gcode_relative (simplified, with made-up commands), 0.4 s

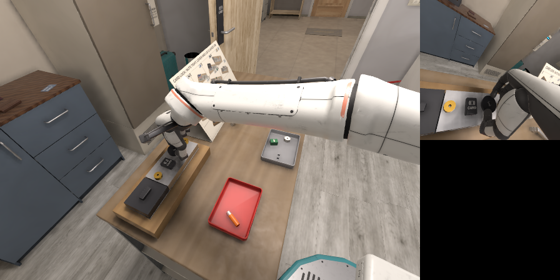R 806 -56 101, 0 0 -100, 91 -41 0, 21, tips 24 37 155, 24 97 156, 9 62 93, -14 58 83, -30 58 75. Base. Camera 444 241 581, 41 -58 -70, -85 -53 -7

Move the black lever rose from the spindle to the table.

G91 G1 X-61.6 Y41.5 Z0.6 A-0.2 B-0.1 C-10.5 S5.6
M100 (middle) 0.0 2.0 -3.9
M100 (ring) -0.3 1.3 -2.4
M100 (little) -0.5 1.0 -2.4
